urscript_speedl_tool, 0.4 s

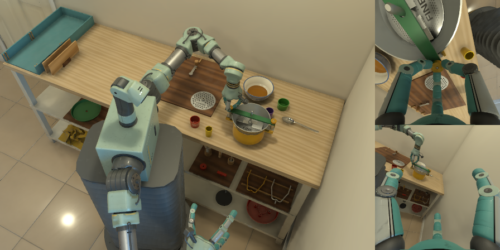R 74 1024 441, 47 10 87, 88 4 -48, 142, tips 0 -82 147, 71 41 147, -71 41 147. L 185 1267 1117, 0 100 0, -39 0 -92, 19, tips 0 17 146, 14 -11 146, -15 -10 146. Base. Camera 1421, -1 78 62, 100 2 0

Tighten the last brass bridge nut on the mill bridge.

speedl(in_tool([0.000, 0.000, 0.000, 0.00, 0.00, 0.00]), a=5) # right
rq_move(0) # right
set_thumb([0.000, 0.000, 0.000]) # right
set_index([0.000, 0.000, 0.000]) # right
set_middle([0.000, 0.000, 0.000]) # right
speedl(in_tool([0.002, 0.001, -0.001, 0.00, 0.00, 0.13]), a=5) # left
rq_move(251) # left
set_thumb([0.000, 0.000, 0.000]) # left
set_index([0.000, 0.000, 0.000]) # left
set_middle([-0.013, 0.008, 0.009]) # left
set_base([0.000, 0.000, 0.000])
